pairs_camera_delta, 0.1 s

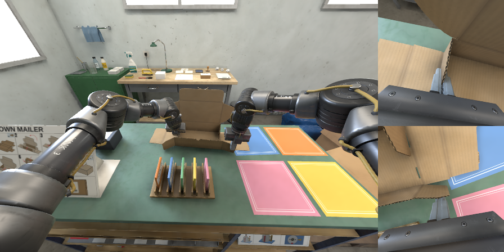R 229 113 667, 1 75 66, 99 7 -9, 0. L -71 44 819, 4 38 93, 100 5 -7, 2. Base. Head 6 38. Camera 561, 0 -79 -61

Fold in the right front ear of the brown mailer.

R: position x=+12 y=-23 z=+33 rotation rx=+4.0 ry=+0.3 rz=-0.4 | L: position x=+0 y=+11 z=+8 rotation rx=-2.3 ry=+0.3 rz=+0.3 grip=-2 | base forward=+0 left=+0 turn_left=+0.0
